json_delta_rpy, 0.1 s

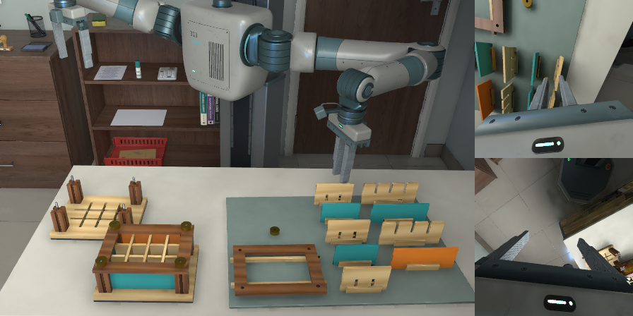R 453 -270 310, 0 0 -100, 0 100 0, 128. L 229 580 122, 0 -1 -100, -50 -87 1, 26. Base. Camera 1204 1005 801, -66 -53 -52, -63 77 1

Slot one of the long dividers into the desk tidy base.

{"left": {"position": {"x": -17.8, "y": 16.7, "z": -1.6}, "rotation": {"roll": 0.1, "pitch": 0.0, "yaw": -3.4}}}
